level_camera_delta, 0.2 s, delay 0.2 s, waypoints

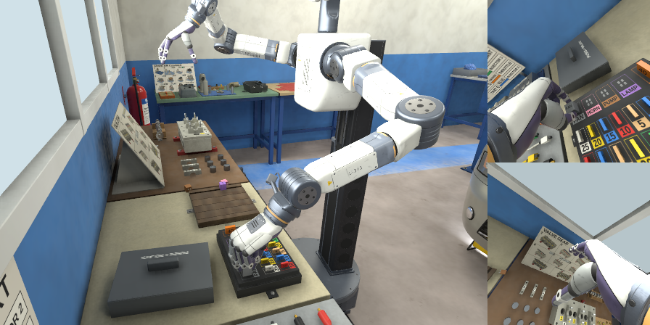R -239 90 1174, 0 100 0, -98 0 -19, 96, tips 15 -12 123, 21 106 124, 4 106 125, -13 107 122, -28 104 102. L 4 488 544, -4 100 0, 95 4 30, 7, tips 15 -32 123, 15 -62 125, 6 -45 62, -10 -43 56, -21 -41 51. Base. Camera 1352, 0 39 92, 100 0 0

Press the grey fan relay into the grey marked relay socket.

R498501497500500500500t500500500 L502511499501500499493t505461479i509540477m500500500r500500500l500500500 B500501500
